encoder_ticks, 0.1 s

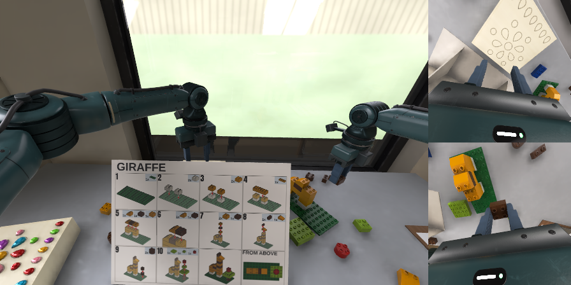R joints 103 51 -110 74 100 -83 -8, 544 -366 880, 1 -1 -100, 49 -87 1, 30. L joints 102 14 -103 63 105 -86 78, 567 76 915, 0 0 -100, 51 -86 0, 51. Torso joints 303. Base. Camera 119 4 1254, 85 4 -52, 4 -100 0
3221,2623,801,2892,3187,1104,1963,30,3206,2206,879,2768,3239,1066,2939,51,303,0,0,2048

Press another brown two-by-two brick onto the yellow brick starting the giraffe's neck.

3221,2590,817,2934,3184,1100,2037,0,3206,2206,879,2768,3239,1065,2939,51,303,0,0,2048
